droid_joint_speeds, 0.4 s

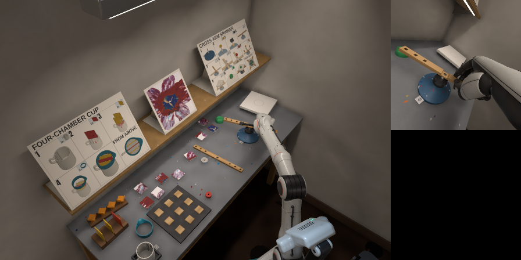R joints 27 22 79 -40 41 34, 717 -388 893, 18 -13 -98, 58 -79 21, 13, tips 28 88 161, 32 122 179, 5 122 179, -13 47 96, -28 49 86. Torso joints 256. Base. Camera -181 663 2202, 59 -40 -70, -55 -83 0

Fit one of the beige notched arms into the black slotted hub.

[0.00, 0.01, 0.08, -0.04, -0.09, 0.10, 1.00, 0.000, 0.000, 0.000, 0.000, 0.000, 0.000, 0.000, 0.000, 0.000, 0.000, 0.000, 0.000, 0.000, 0.000, 0.000, 0.000, 0.000, 0.000, 0.000]
